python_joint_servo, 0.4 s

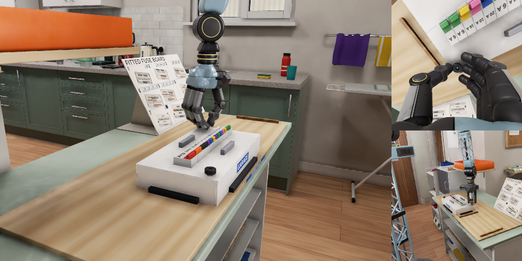R joints 52 74 10 101 -57 12 -22, 485 -401 96, 0 1 -100, 88 48 0, 19, tips 0 -21 176, 30 17 177, 0 22 178, -30 16 177. Torso joints 961. Camera 584 564 352, -7 -96 -29, -100 7 2
arm.servo_j([0.912, 1.286, 0.179, 1.755, -0.996, 0.201, -0.379])
arm.gripper.move(0.019)
arm.move_thumb(0.000, -0.021, 0.176)
arm.move_index(0.030, 0.017, 0.177)
arm.move_middle(0.000, 0.022, 0.178)
arm.move_ring(-0.030, 0.016, 0.177)
torso.move(0.961)

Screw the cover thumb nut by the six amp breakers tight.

arm.servo_j([0.821, 1.277, 0.078, 1.755, -0.533, 0.132, 0.190])
arm.gripper.move(0.004)
arm.move_thumb(0.000, -0.011, 0.173)
arm.move_index(0.030, 0.015, 0.176)
arm.move_middle(0.000, 0.014, 0.176)
arm.move_ring(-0.030, 0.014, 0.176)
